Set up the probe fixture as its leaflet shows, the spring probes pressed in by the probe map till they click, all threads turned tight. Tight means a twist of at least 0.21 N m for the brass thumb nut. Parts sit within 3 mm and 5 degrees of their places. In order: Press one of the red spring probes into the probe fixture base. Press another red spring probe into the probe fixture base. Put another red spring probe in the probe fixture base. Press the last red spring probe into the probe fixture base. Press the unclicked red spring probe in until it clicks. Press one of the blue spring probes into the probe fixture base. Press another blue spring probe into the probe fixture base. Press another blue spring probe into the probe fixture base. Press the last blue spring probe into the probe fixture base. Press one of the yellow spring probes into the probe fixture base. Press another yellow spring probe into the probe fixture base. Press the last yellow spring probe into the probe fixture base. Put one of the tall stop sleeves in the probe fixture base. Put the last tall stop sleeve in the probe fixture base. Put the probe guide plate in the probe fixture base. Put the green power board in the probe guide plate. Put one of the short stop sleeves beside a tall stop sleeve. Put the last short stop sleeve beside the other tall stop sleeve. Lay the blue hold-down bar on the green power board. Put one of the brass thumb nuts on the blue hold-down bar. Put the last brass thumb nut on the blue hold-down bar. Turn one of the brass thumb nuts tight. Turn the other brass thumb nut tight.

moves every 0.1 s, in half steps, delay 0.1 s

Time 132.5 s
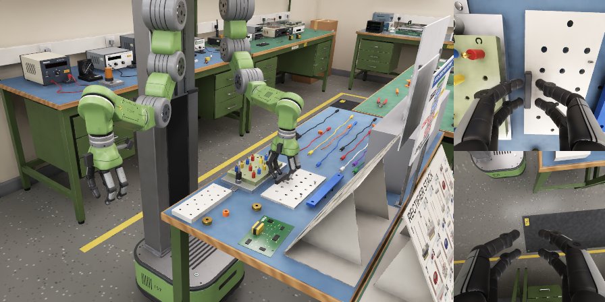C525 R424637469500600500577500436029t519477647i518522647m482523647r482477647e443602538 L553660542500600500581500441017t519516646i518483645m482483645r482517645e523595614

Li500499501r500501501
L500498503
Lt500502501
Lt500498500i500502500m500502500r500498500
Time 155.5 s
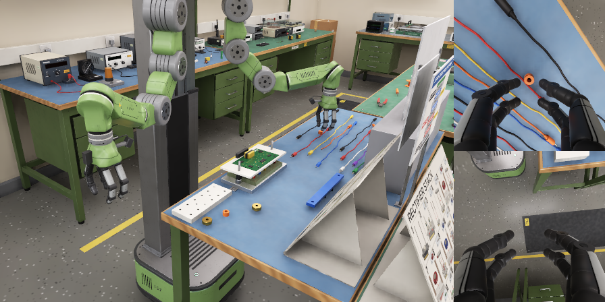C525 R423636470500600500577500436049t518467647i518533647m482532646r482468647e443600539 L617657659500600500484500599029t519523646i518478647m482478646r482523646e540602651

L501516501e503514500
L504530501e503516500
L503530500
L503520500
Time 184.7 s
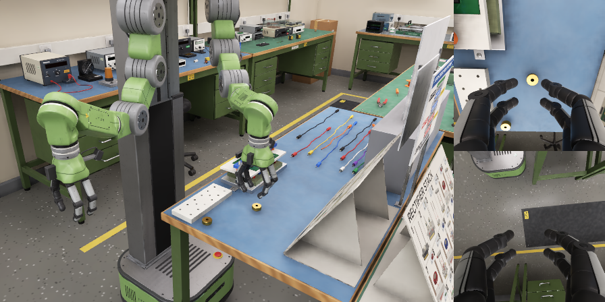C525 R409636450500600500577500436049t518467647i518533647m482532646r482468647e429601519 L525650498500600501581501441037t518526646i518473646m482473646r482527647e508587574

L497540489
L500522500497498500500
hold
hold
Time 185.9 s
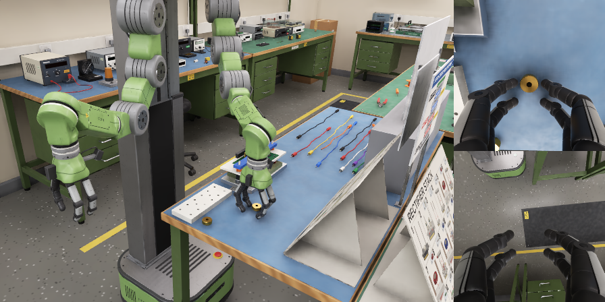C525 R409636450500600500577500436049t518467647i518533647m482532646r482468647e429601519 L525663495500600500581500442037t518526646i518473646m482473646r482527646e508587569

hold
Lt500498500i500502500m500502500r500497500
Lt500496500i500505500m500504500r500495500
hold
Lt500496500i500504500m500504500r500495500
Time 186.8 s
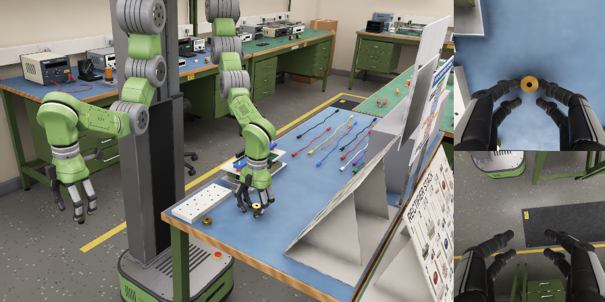C525 R409636450500600500577500436049t518467647i518533647m482532646r482468647e429601519 L525663495500600500581500442026t518521646i518478647m482480646r482519646e508587570

L500486503t500484494i500524490m500521491r500479491
L500466500t500485494i500522491m500516494r500485493
L500446506t500483494i500523491r500491496
L506432528t500486495i500520493m500505499r500495499
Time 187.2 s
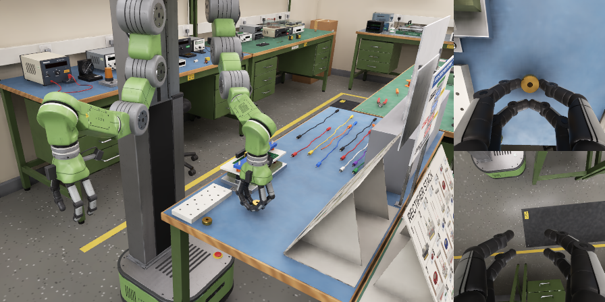C525 R409636450500600500577500436049t518467647i518533647m482532646r482468647e429601519 L525659495500600500581500442023t518520646i518481646m482494641r482506641e508587570

L511428554t500488496i500517494m500502500r500497500
L517444582t500490497i500515495m500500501r500500501
L521464603t500492498i500512496m500497501r500502501
L523478612t500493498i500509497m500495501r500504501
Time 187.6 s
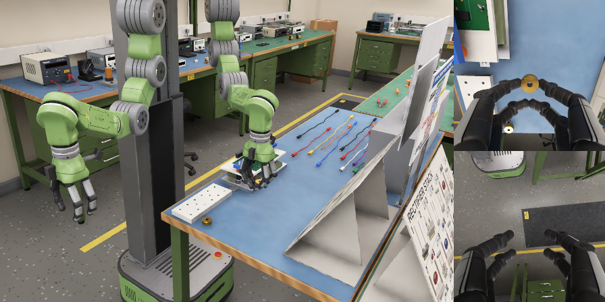C525 R409636450500600500577500436049t518467647i518533647m482532646r482468647e429601519 L527647508500600499581499442024t518520646i518480646m482493642r482507643e507591581

L523480612t500495498i500507498m500494502r500506502
L523480612t500496499i500505499m500493502r500507502
L523480612i500505499m500495502
L523480612t500494498i500508498m500499500r500501500
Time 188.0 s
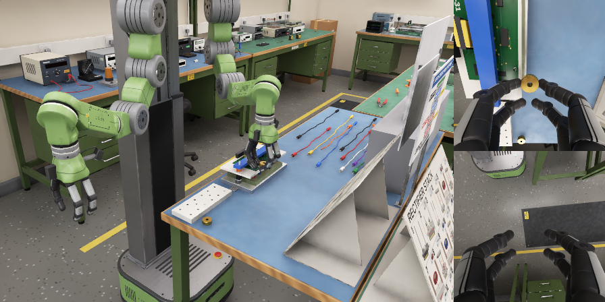C525 R409636450500600500577500436049t518467647i518533647m482532646r482468647e429601519 L532642531500600498581499442025t518521647i518479647m482486644r482513644e506596600

L523480612t500492498i500510497m500503499r500497499
L523480612i500511497m500504499r500496499
L523482612i500512497m500504499r500496499
L524482606i500511497m500502500r500498500
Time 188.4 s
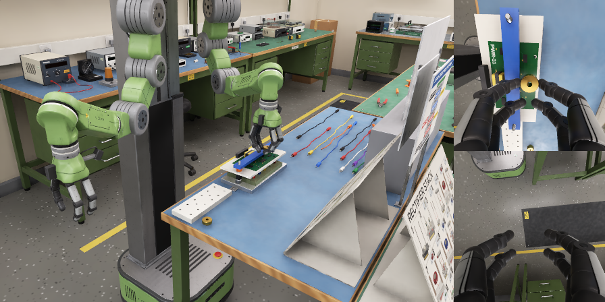C525 R409636450500600500577500436049t518467647i518533647m482532646r482468647e429601519 L536638550500600498581499442024t518520647i518479647m482487644r482512644e501597617

L522486596t500495498i500508498m500498501r500502501
L514500568t500496498i500506498m500496501r500504501
L508514540t500496499i500505499m500495502r500505502
L503514517t500497499i500504498m500495501r500505501
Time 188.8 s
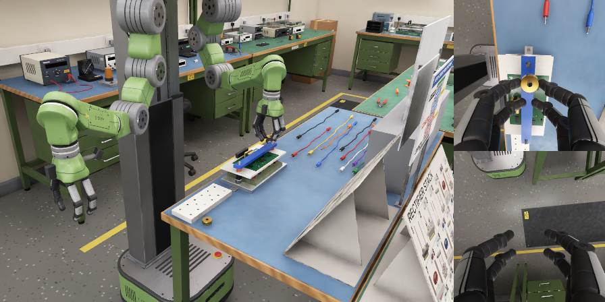C525 R409636450500600500577500436049t518467647i518533647m482532646r482468647e429601519 L541636570500600499581499442025t518521647i518479647m482487645r482512645e495595628

L501506507t500496499i500505498m500498500r500502500
Lm500499500r500501500
Lt500494498i500508498m500503499r500498499
Lt500492497i500512496m500506498r500494498
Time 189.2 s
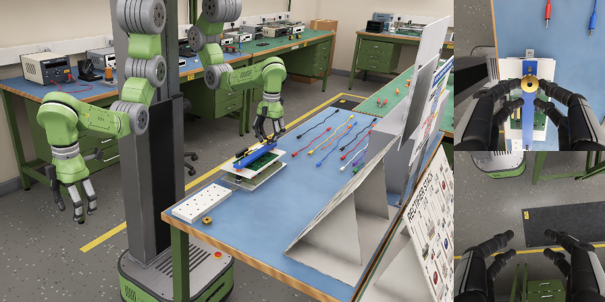C525 R409636450500600500577500436049t518467647i518533647m482532646r482468647e429601519 L541638571500600500581500442025t518521647i518479647m482484645r482515645e494595629

Lt500491497m500507498r500493498
L504500507
L508500514t500492498m500501500r500498500
L511500520501500501500t500494498i500510497m500498501r500502501
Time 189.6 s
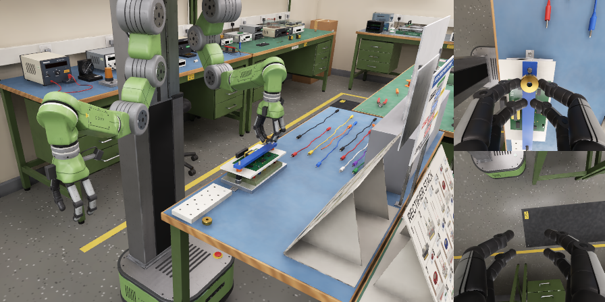C525 R409636450500600500577500436049t518467647i518533647m482532646r482468647e429601519 L542638572500600500581500442024t518520646i518480647m482490643r482509643e494595629

L513500518t500495498i500508498m500496501r500504501
L510502513503498500500t500496499i500506499m500495502r500505502
L503504506t500497499i500505499m500495502r500505502
L500504503t500496499i500506498m500497501r500503501
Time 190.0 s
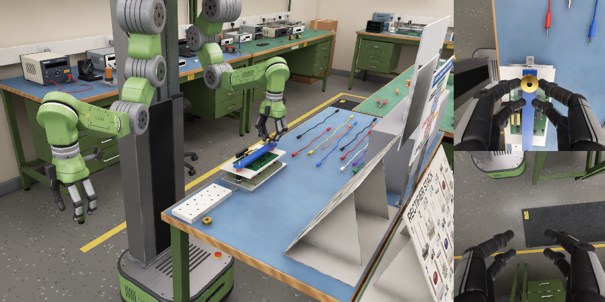C525 R409636450500600500577500436049t518467647i518533647m482532646r482468647e429601519 L544638575499600501582501442025t518520647i518479647m482486645r482513645e494595629

L500506503i500506498
L500508503
L500508503
L500508503t500495498i500507498m500502499r500499499
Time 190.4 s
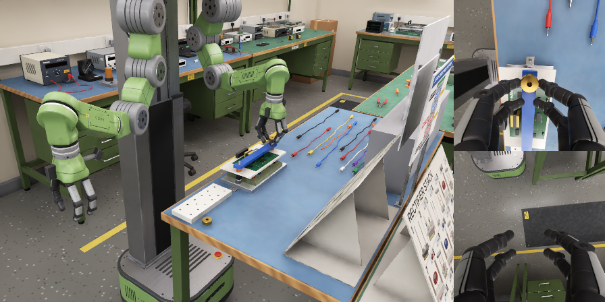C525 R409636450500600500577500436049t518467647i518533647m482532646r482468647e429601519 L544640575499600502582501442025t518521647i518479647m482484645r482515645e494595629

L500506503t500494498i500508498r500498499
L500504503m500502499r500498499
Lt500493498i500511497m500504499r500496499
Lm500504499r500496499
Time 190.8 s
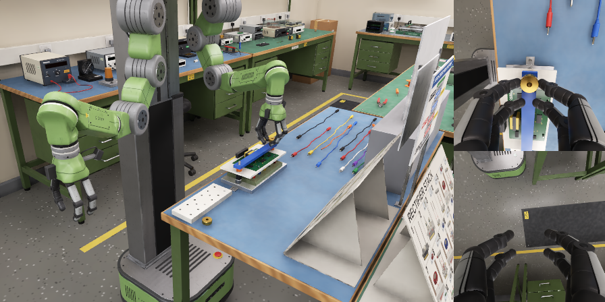C525 R409636450500600500577500436049t518467647i518533647m482532646r482468647e429601519 L544641575500600502582501442025t518520646i518479647m482486644r482513645e494596629

hold
Li500510497m500501500r500499500
R511498494500496500500t500505500i500495500m500495500r500505500 Lt500497499i500505499m500499500r500501500
R533498482500488500500 Lt501500500i500501500
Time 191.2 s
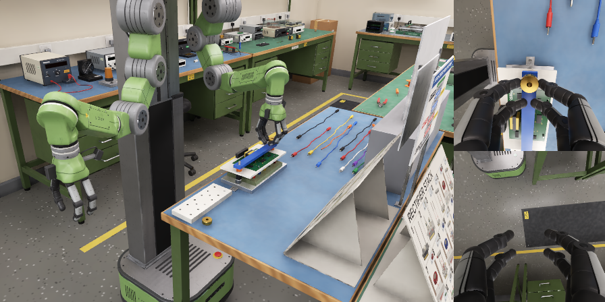C525 R409636450500600500577500436049t518468647i518533647m482532646r482468647e429601519 L544641575500600502582501442024t518520646i518479647m482489644r482510644e494596629

R562498475500478500500t500505500i500495500 L499500501t500501500i500499500m500498500r500502500
R588496478500470500500t500504499i500494499m500494499r500507499 Lt500501500i500498500m500497500r500503500
R603496488500466500500t500501500i500499500m500499500r500501500 L503488503t500502500i500497500
R607496501499464499500 L506466503t500503500i500497500m500496501r500504501
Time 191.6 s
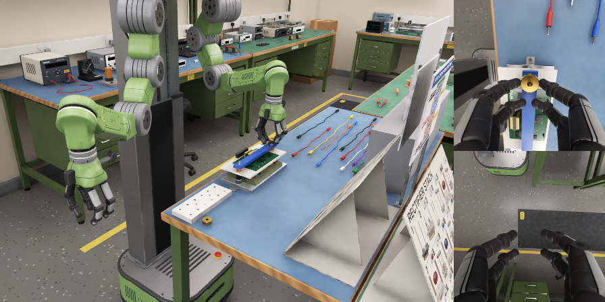C525 R423636445500600501587501450037t518474646i518526646m482526646r482475646e432600516 L543641574500600502582501442028t519522647i518478647m482487644r482512644e494596629

R609496510499464499500 L530460499497492500500t500504500i500496500m500491502r500510502
R609496516499466499500 L568476492499482499500m500490502r500511502
R609498519499466499500 L599490486500474500500t500501500m500492502
R609498519499466499500 L610498486500472500500m500495501r500505501
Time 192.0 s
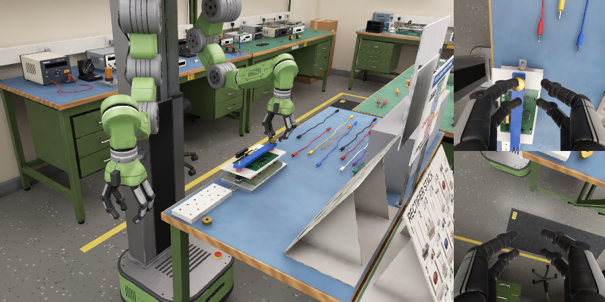C525 R446635447499600500596500474038t518473647i518527647m482527646r482474647e439600518 L553635573500600501586501449036t519526647i518474647m482478646r482522646e498593625

R607498523501466499500 L613500492499470499500r500503501
R605496529501466499500 L610498503500470497500m500498500
R602496534500466497500 L597496530500468497500
R600496539499464499500 L579496565500468497500
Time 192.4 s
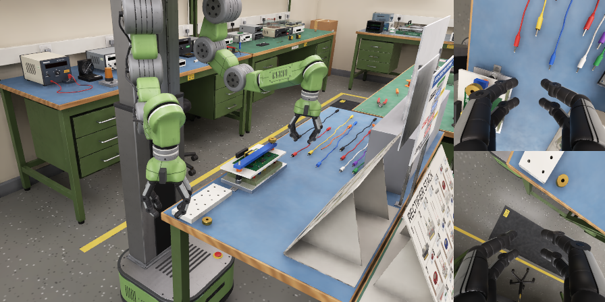C525 R469635451499600500600501498038t518473647i518527647m482527646r482474647e446600520 L576635572499600501595502469036t519526647i518473647m482475646r482525647e514592614

R600496542499464499500 L562498591497470497500
R600496542501466499500 L549498601497472497500
R597496539501468499500 L540498606500472497500
R592496536501470499500 L536500608501470499500
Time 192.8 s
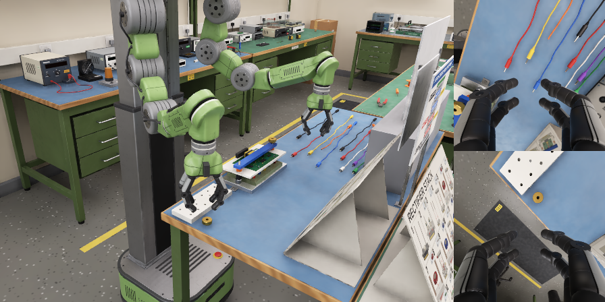C525 R488635459499600500598501521038t518473647i518527647m482527646r482474647e452600521 L588635588499600500599501488036t519526647i518473647m482474646r482525647e520592617

R575498530500474497500 L531500608501470499500
R554498520500480497500 L523500609501472499500
R530498513 L515498612503472500500
R510498507500496500500 L508498613503472500500
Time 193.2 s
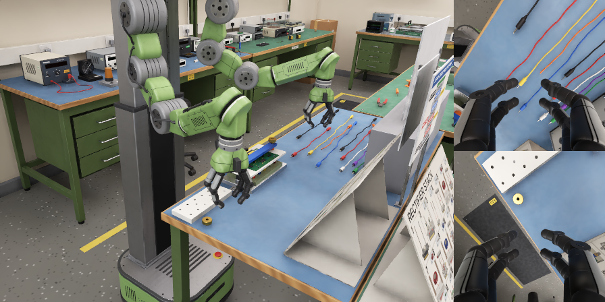C525 R504635464500600500592501539038t518473647i518527647m482527646r482474647e459599521 L595635610500600499600500509036t519526647i518473647m482474646r482525647e521592623

L502498613501472499500
R497498500 L495500612501470499500
L491498610501470499500
L487498612501472501500
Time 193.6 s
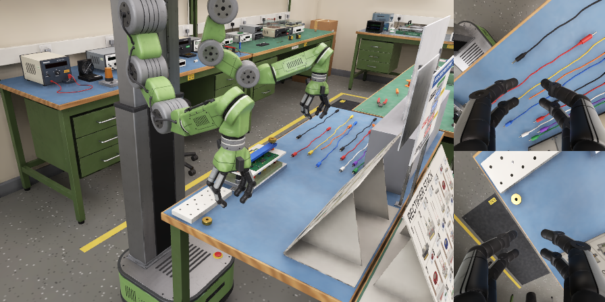C525 R506635465499600500591501541038t518473647i518527647m482527646r482474647e460599521 L596635637500600500595500532036t519526647i518473647m482474646r482525647e522592629

L484498612501472501500
L480500610501472499500
L475498609501472499500
L470498609503472500500
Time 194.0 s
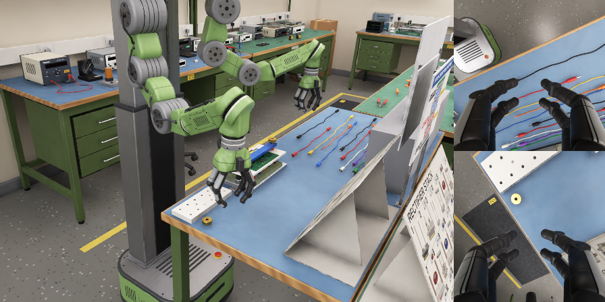C525 R506635465499600500591501541038t518473647i518527647m482527646r482474647e460599521 L592635660500600499586500551036t519526647i518473647m482474646r482525647e522592636

L461498600501472501500
L453500589500472500500
L452498568501476499500
L459498544503484500500
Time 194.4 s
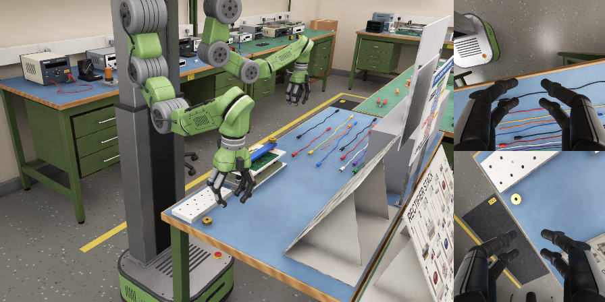C525 R506635465499600500591501541038t518473647i518527647m482527646r482474647e460599521 L584635680500600499574501567036t519526647i518473647m482474646r482525647e521592642

L472498522501492501500
hold
hold
hold
